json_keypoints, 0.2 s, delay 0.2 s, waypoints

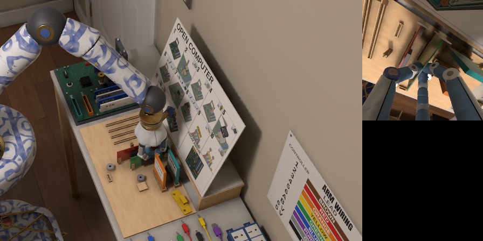R 526 -158 72, 0 2 -100, 0 -100 -2, 0, tips 0 -8 147, 5 4 146, -6 4 146. Base. Camera 121 -1083 1516, 29 55 -78, 91 -40 6
{"arm": {"points": [525.6, -160.6, 191.6, 526.0, -148.4, 71.8, 525.9, -168.4, 71.4], "thumb": [0.0, -8.2, 146.8], "index": [5.0, 4.1, 146.2], "middle": [-6.1, 4.2, 145.8]}, "base": [0.0, 0.0, 0.000]}

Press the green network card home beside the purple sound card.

{"arm": {"points": [525.9, -158.8, 199.6, 525.9, -132.2, 79.7, 526.0, -184.6, 79.5], "thumb": [0.0, 18.4, 129.2], "index": [-23.1, -13.7, 119.3], "middle": [23.0, -13.5, 118.8]}, "base": [0.1, -0.1, 0.000]}
